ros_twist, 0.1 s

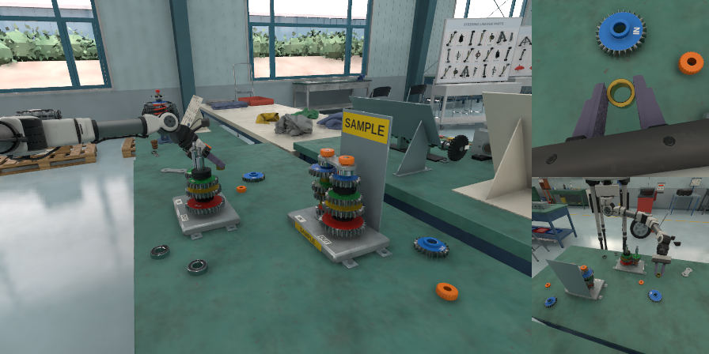R 855 352 79, 69 -18 -70, -25 -97 0, 29. Base. Camera 383 -542 389, 56 75 -35, 79 -61 -3

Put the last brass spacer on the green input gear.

twist: {linear: {x: -0.113, y: -0.094, z: 0.182}, angular: {x: -0.05, y: 0.01, z: 0.13}}
gripper: {position: 0.000}
cmd_vel: {linear: {x: 0.000, y: 0.000}, angular: {z: 0.00}}
